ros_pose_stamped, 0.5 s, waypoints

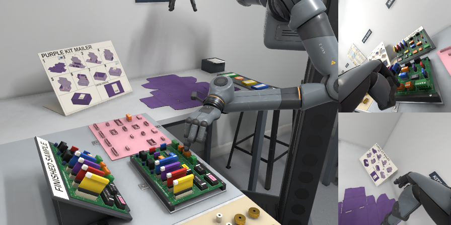R 506 -199 1239, 0 0 -100, 100 0 0, 96, tips 17 -13 122, 29 106 123, 6 107 125, -18 107 121. L 304 509 908, 13 41 -90, -21 -88 -43, 0, tips 23 -44 81, 24 -50 125, 6 -44 75, -13 -40 67. Base. Camera 159 1225 1342, 26 -88 -41, -96 -28 0
right_pose: {position: {x: 0.5058, y: -0.1986, z: 1.2387}, orientation: {x: -0.707, y: -0.707, z: -0.001, w: 0.000}}
right_gripper: {position: 0.0960}
right_thumb: {thumb_x: 0.0168, thumb_y: -0.0127, thumb_z: 0.1219}
right_index: {index_x: 0.0291, index_y: 0.1060, index_z: 0.1235}
right_middle: {middle_x: 0.0056, middle_y: 0.1070, middle_z: 0.1246}
right_ring: {ring_x: -0.0180, ring_y: 0.1068, ring_z: 0.1211}
left_pose: {position: {x: 0.3043, y: 0.5087, z: 0.9080}, orientation: {x: -0.968, y: 0.120, z: -0.042, w: 0.214}}
left_gripper: {position: 0.0000}
left_thumb: {thumb_x: 0.0233, thumb_y: -0.0440, thumb_z: 0.0808}
left_index: {index_x: 0.0238, index_y: -0.0504, index_z: 0.1249}
left_middle: {middle_x: 0.0056, middle_y: -0.0442, middle_z: 0.0748}
left_ring: {ring_x: -0.0131, ring_y: -0.0398, ring_z: 0.0668}
base: {forward: 0.0000, left: 0.0000, turn_left: 0.000}

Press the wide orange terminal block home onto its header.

right_pose: {position: {x: 0.5076, y: -0.1962, z: 1.2388}, orientation: {x: -0.707, y: -0.707, z: 0.000, w: 0.000}}
left_pose: {position: {x: 0.3051, y: 0.5129, z: 0.9179}, orientation: {x: -0.970, y: 0.121, z: -0.036, w: 0.207}}
left_thumb: {thumb_x: 0.0233, thumb_y: -0.0441, thumb_z: 0.0808}
left_index: {index_x: 0.0233, index_y: -0.0415, index_z: 0.1221}
left_middle: {middle_x: 0.0056, middle_y: -0.0442, middle_z: 0.0747}
left_ring: {ring_x: -0.0130, ring_y: -0.0398, ring_z: 0.0667}
